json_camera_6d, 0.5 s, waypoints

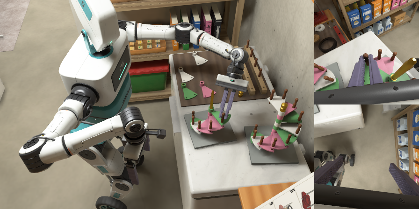R -57 213 1136, 6 65 76, -26 74 -62, 128. L 281 48 1351, -24 97 9, -93 -25 27, 11. Base. Camera 1248, -6 -65 -76
{"right": {"position": [-0.057, 0.213, 1.136], "rotation": [0.964, 0.156, -0.214, -0.258, 0.742, -0.618], "gripper": 0.128}, "left": {"position": [0.281, 0.048, 1.351], "rotation": [-0.282, 0.024, -0.959, -0.930, -0.254, 0.267], "gripper": 0.011}, "base": [0.000, 0.000, 0.000]}

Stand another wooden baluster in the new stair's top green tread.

{"right": {"position": [-0.057, 0.213, 1.136], "rotation": [0.964, 0.156, -0.214, -0.258, 0.742, -0.618], "gripper": 0.128}, "left": {"position": [0.282, 0.056, 1.361], "rotation": [-0.282, 0.025, -0.959, -0.930, -0.254, 0.266], "gripper": 0.009}, "base": [0.000, 0.000, 0.000]}
